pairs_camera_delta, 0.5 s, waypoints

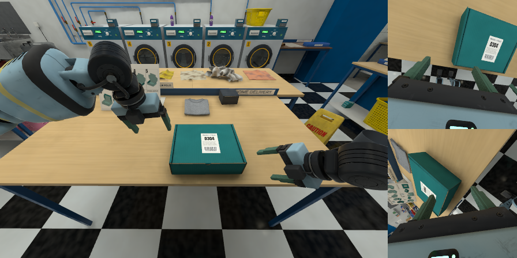R 252 121 438, -40 24 89, 48 88 -2, 85. L -136 -4 421, 11 57 82, 99 -8 -8, 101. Base. Head 0 42. Camera 514, 0 -74 -67

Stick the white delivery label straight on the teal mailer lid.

R: position x=+40 y=-13 z=-15 rotation rx=-2.5 ry=+0.3 rz=-2.6 grip=+12 | L: position x=-57 y=+4 z=-13 rotation rx=-0.2 ry=+1.8 rz=-1.8 grip=+5
